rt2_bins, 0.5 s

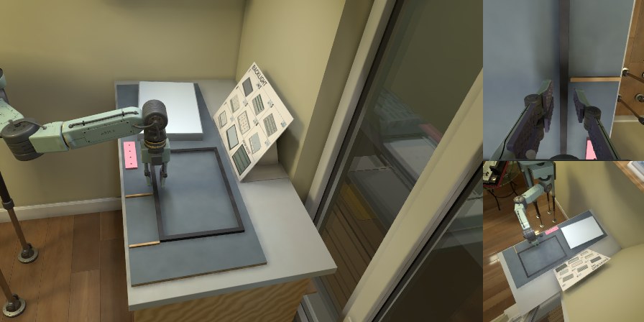R 762 -323 68, 0 0 -100, -100 -6 0, 28. Base. Camera 739 -1239 913, 24 74 -63, 97 -20 13

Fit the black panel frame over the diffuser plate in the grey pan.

0 128 129 105 128 128 128 195 128 128 128
